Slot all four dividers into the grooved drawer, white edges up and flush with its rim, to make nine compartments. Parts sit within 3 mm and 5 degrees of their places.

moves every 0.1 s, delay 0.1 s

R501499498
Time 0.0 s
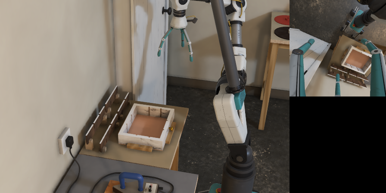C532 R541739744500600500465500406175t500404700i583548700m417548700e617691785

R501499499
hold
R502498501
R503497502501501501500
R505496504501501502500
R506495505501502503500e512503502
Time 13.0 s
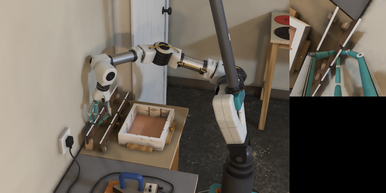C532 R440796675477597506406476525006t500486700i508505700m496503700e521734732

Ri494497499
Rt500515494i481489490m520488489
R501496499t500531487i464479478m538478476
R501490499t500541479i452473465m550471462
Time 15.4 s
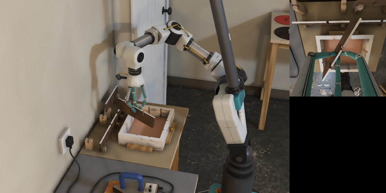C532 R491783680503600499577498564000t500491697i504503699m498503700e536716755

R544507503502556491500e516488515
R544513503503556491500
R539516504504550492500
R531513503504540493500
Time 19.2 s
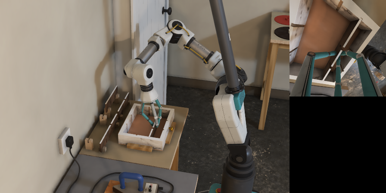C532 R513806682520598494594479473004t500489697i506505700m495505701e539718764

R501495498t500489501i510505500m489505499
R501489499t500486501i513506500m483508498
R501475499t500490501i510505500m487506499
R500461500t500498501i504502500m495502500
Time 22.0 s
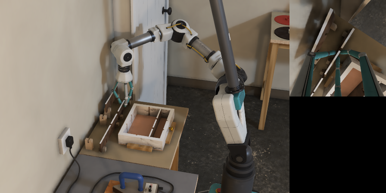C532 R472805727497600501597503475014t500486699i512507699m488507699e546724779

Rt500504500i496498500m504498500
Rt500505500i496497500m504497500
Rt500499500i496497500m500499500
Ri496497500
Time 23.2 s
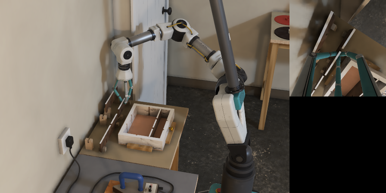C532 R472801727497600501597503474000t500493698i502505698m496505698e547723779

R510451479501484500500
R520451462501469500500
R528461447501457499500
R534477436501448499500e492491482
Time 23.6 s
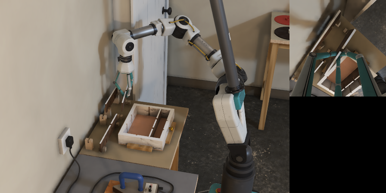C532 R476786720496600500600504496000t500493698i502505698m496505698e548717776

R535490432501444499500
R536499431500443499500
R536504431500443499500
R536511432500443499500
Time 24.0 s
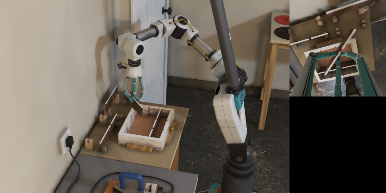C532 R487783698497600500583502556000t500493697i502505698m496505698e544714769

R535515434500445499500e476512473
R530515445499454499500t500532484e480511476
R522512459499466499500t500491505i502498502m499501502
R513506477499481500500t500494505i500497502m502499502
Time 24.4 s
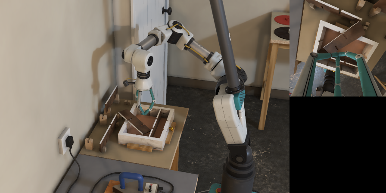C532 R498788677499600499537502593000t500498695i502504698m495502698e537717760

R507502489499491500500t500497504i499498501
Rt500503501
Rt500505500
Rt500510496i486491493m515492493
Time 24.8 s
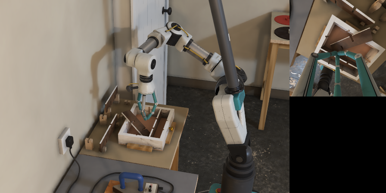C532 R500789673499600498525502597000t500493700i505503701m494503701e535718757

Rt500505498i492495496m509495496
hold
R500499499500496501500t500502499i495497498m506497498
R499499501501486503500t500485501i511506500m490507500
R498499503502475504500t500462501i533519500m468519500
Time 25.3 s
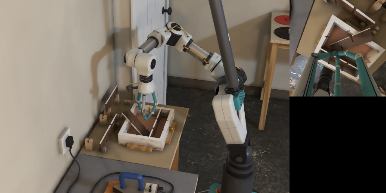C532 R500789673499600497523503597000t500493700i505503700m495502700e535718757

R496499504503468505500t500457500i542524499m458525499
R496499504504466506500t500468499
R496499504504466506500
R496499504505466506500e500503505
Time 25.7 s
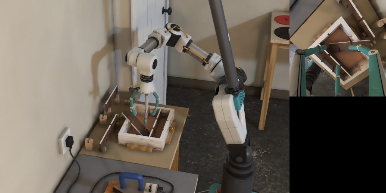C532 R498789675494600499488500599093t500447700i546526699m454527699e534720758

R496499504505466505500i501501500
R496500504506466505500
R496500504506466505500
R496500504507466505500
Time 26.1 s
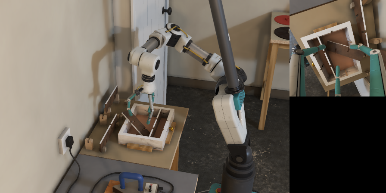C532 R497789677487599501451493587097t500445700i548528699m452528699e535721760

R496499504507466505500
R496499504508466505500
R496499504508466505500e502502506
R496499504509466504500
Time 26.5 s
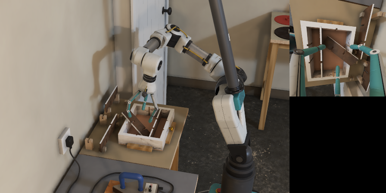C532 R495789679481598503422483561097t500445700i548528699m452528699e534723761

R496498504509466504500
R496499504510466504500
R496499504511467504500
R496500504511467504500
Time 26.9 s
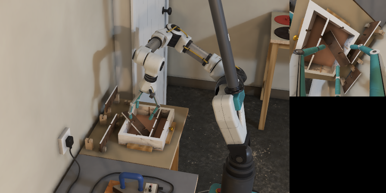C532 R493789681475597504406474524097t500445700i548528699m452528699e535723763

R496499504512467503500
R496499504512467503500
R496499504513467503500e502500503
R496499504513468503500e503499504
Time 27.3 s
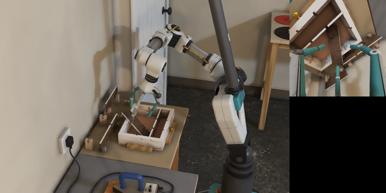C532 R491789683469595506406470484097t500445700i548528699m452528699e535724764

R497499504514468503500
R497500504514468503500
R496500504514468503500
R496501503513472502500
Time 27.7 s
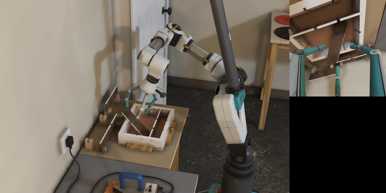C532 R489789685463592508420472447097t500445700i548528699m452528699e536723765

R498506502509482502500
R499511500505491501500
R500515499
R501513499
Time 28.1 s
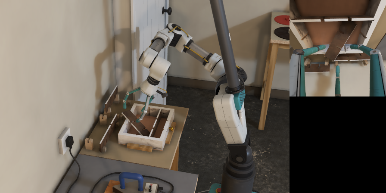C532 R488791686459591509433477429097t500445700i548528699m452528699e536724765

R501509499
hold
hold
hold
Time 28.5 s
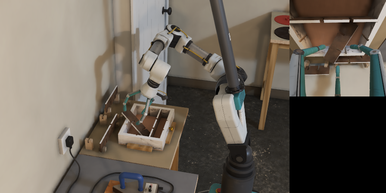C532 R488794686459591509434477429097t500445700i548528699m452528699e536725766

R498504499
R496510500500500499500
R494514500
R493515500500501499500
R493515500
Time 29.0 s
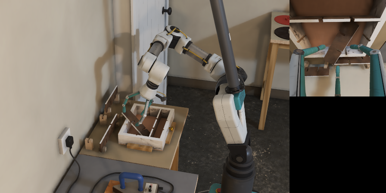C532 R486797686460591509433478429097t500445700i548528699m452528699e535727766

R494515500501501499500
R496511500
R498505500
hold
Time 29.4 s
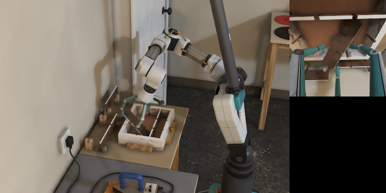C532 R484802686461592510432479430097t500445700i548528699m452528699e533730765

hold
Rt500502499i497498500m503498500
Rt500504499i495497500m505497500
Rt500505500
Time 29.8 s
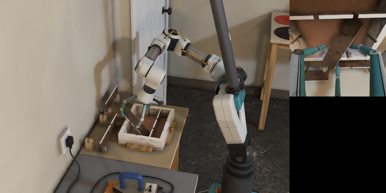C532 R484802687461592510432479429094t500446699i546527699m454527699e533730765

Rt500505500i496497500m505497500
Rt500505500i496497500m504497500
Rt500505500i496497500m504497500
Rt500505500i496498500m504498500
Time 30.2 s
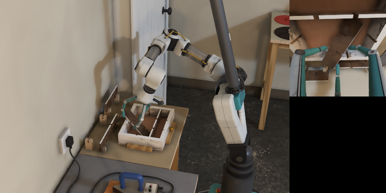C532 R484802687461592510432479429081t500453699i541523699m459523699e533730765

Rt500505500i496498500m504498500
Rt500505500i496498500m504498500
Rt500499500i496497500m504498500
Rt500499500i496497500m499500500
Ri496497500
Ri496497500
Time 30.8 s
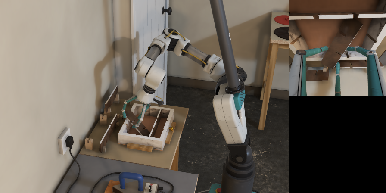C532 R484802687461592510432479430072t500455699i535521700m465521699e533730765

Ri496497500
Ri496497500
Rt500505500i496496499m506497500
Rt500512498i489492497m514492498
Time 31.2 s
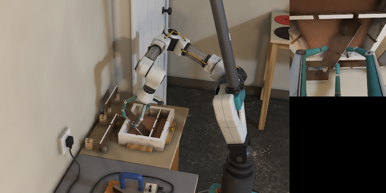C532 R484802687461592510432479430071t500455699i531520700m463522699e533730765

Rt500518497i482487495m521488496
Rt500519496i483486495m515488496
Rt500523496i488484496m510487497
Rt500521497i494484497m503486498
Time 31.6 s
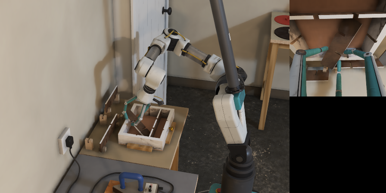C532 R484802687461592510432479430054t500456699i520518697m478519697e533730765

Ri496482497m502485498
Ri497482498
R500495499i489487496m511489497
R499491499
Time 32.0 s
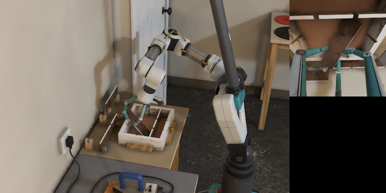C532 R484802687461592510432479430054t500455699i520517698m477517697e533730765

R498488499
R498485499i493486497m505489498
R498478499
R499469499i495486497m503487498e507486501
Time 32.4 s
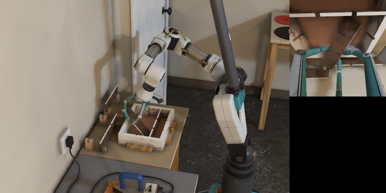C532 R483798687461592510432479430050t500456699i516518697m482518697e534729765

R500462499
R501460499i496485497
R501471499i493487497m506489498
R501484499
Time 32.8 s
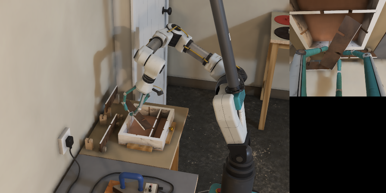C532 R483787687461591510432479429050t500455699i516518697m482518697e536723765

hold
hold
hold
R504496502497506500500
R507494505493513499500
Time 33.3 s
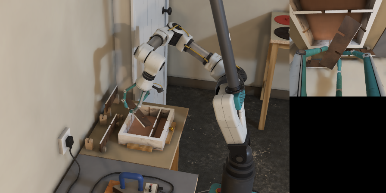C532 R483785687461592510432479430049t500456699i515518697m482518697e537722764

R510493508490520498500
R512493510489524497500
R513494511488527496500
R514495513488530495500
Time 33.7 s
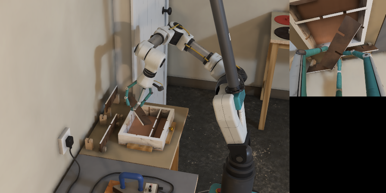C532 R486783689464593508420474445049t500456699i515518697m482518697e538722767

R515496514487532495500e510502517
R516497515487534494500
R517498515488536494500
R518499516488538493500
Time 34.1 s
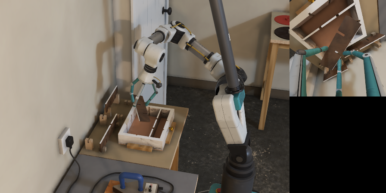C532 R491782694472596506405474481049t500456699i515518697m482518697e541723772

R518500516489539493500
R518502517489540493500
R518503517490541492500e514504519
R519504517491542492500e515503519
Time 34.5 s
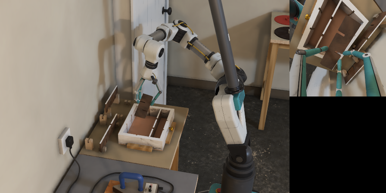C532 R497783700482598503405482527049t500456699i515518697m482518697e545724778

R519505517493542491500e514503517
R519507516494542492500e515506518
R518509517495541493500e516504519
R518509516496540495500
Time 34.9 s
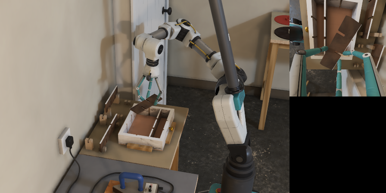C532 R504785706492600500428494569049t500456699i515518697m482518697e550724784

R519510516497539497500
R518510515498538498500
R518511514499537499500
R517512513499535499500e520500515
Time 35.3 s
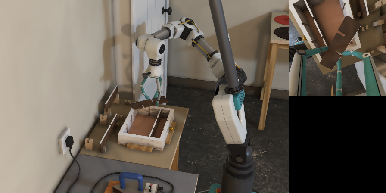C532 R510788711496600498466500594049t500456699i515518697m482518697e556725790

R516513512499533499500
R515513511499530499500
R513512510499527499500
R512511508499523500500
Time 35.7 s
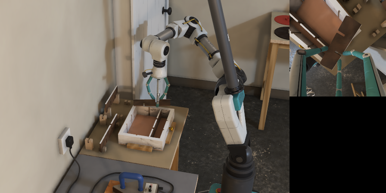C532 R516793716496600498504502600049t500456699i515518697m482518697e562725794

R508508505499516500500
hold
hold
hold
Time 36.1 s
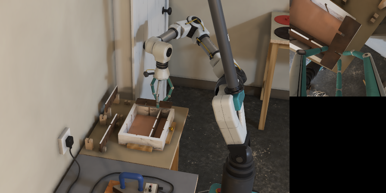C532 R519796719496600498525503597049t500456699i515518697m482518697e566726797

hold
R500502499501500500500
R500505499
R500507498
R500508498501500500500
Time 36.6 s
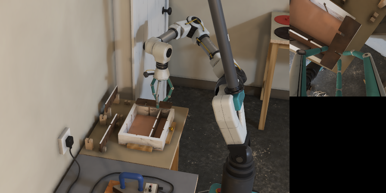C532 R518797719496600498525503597049t500456699i515518697m482518697e565726797

R500508498
R501507498
R501505499
R501503499
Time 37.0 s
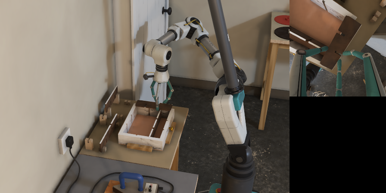C532 R518800718496600499525502597049t500456699i515518697m482518697e564727796

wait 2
Rt500516498i495491498m504492498
R500499499t500505499i498497499m501497499
R500498499t500499500i501500500m499500500
R500496499t500499500i502500500m499500500
R501489498t500499500i503500500m498501500
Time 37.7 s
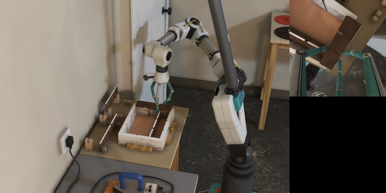C532 R518801719496600499525502597051t500454699i515519697m482519697e564728797

R501480498t500498500i503501500m497501500e505492499
R501469498t500495500i508502501m492503501e508487499
R501463499t500490500i519506502m481507502
R501471499t500491500i522506502m480506502
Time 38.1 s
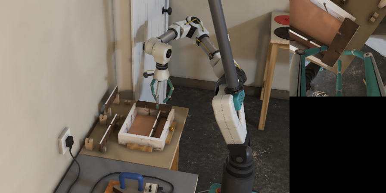C532 R518796718496600499525502597058t500451699i519520697m478520697e565725796

Rt500496500i517504501m485503501
R500494499t500501500
Rt500504500i504500500
Rt500504500m499500500
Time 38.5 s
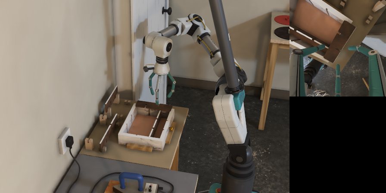C532 R518789719496600499525502597090t500444699i542525699m458525699e566722795

Rt500504500
R501499503497500501500t500505500i495497500m505497500
R501499510492500502500t500509500i490494500m510494500
R502499518487500504500t500512500i490494500m510494500
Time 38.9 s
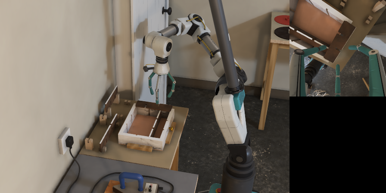C532 R518789719496600499525502597086t500449699i542525699m458525699e567722795

R502500524482500505500t500512500i490494500m510494500
R502501527479500506500t500512500i490494500m510494500
R502502528476500506500t500512500i490494500m510494500
R501503527475499506500t500511500i491495500m504497500
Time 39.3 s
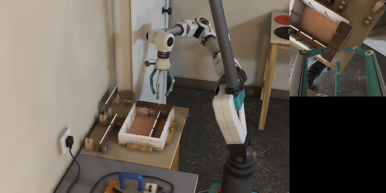C532 R518789725491598480525521595055t500464699i529517699m471517700e579733807

R501505525473499507500t500504500i496498500m504497500e563547524
R500507523472499507500t500504500i497499500m503498500
R500509521471500507500t500503499i496497499m506497499
R499510518471500507500t500501500i499499500m502499500
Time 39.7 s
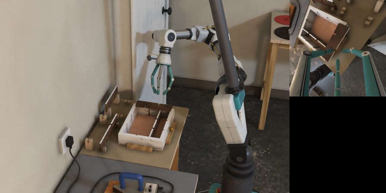C532 R518790732485586452521550584038t500474699i521512699m478512699e599749816

R499512515471500508500t500503500i496498499m504498499
R498513511472500508500t500509498i490494497m511494497
R498514508472501508500t500501500i499500500m501499500
R497515504473501507500t500497501i505503502m495503502
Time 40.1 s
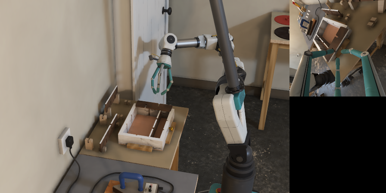C532 R517792735479564426516577562025t500480698i515509698m484509698e616761818

R496516500475500507500m492504502
R496517496477500506500
R496518493479500506500
R496517491482500505500
